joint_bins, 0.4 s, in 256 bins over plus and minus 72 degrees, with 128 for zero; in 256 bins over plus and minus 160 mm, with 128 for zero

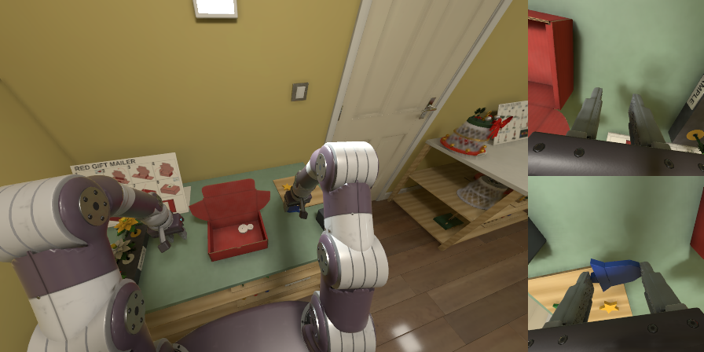R joints 11 24 8 113 7 19 -18, 479 -264 107, 28 -1 -96, 0 100 -1, 62. L joints 5 23 -3 123 7 28 -10, 433 210 126, 15 -4 -99, -1 100 -4, 36. Torso joints 581. Base. Camera 24 -20 726, 73 -18 -66, -23 -97 0

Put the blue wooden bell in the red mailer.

103 127 116 148 109 122 170 127 128 123 137 123 128 128 128 98 129 128 128 128
